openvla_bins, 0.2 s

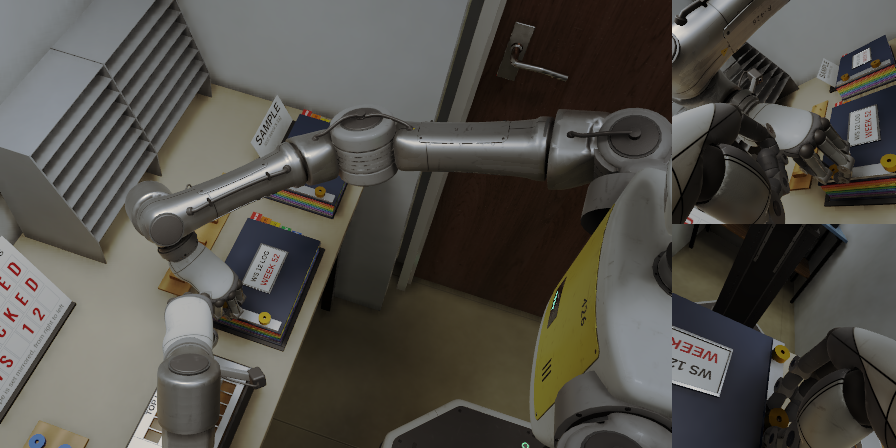R -202 138 1181, -8 56 82, 81 52 -28, 13, tips 16 36 134, 26 65 135, 6 65 134, -11 44 68. L -209 167 1046, -13 33 94, 18 94 -30, 0, tips 25 -68 93, 24 -58 110, 6 -43 69, -11 -41 63. Base. Camera 1128, 8 -57 -82

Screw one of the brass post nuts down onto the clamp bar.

127 128 128 125 151 161 0 127 129 128 128 128 128 128 127 128 128 128 127 128 128 128 128 128 128 0 127 130 130 128 128 128 128 128 128 128 128 128 128 128 128
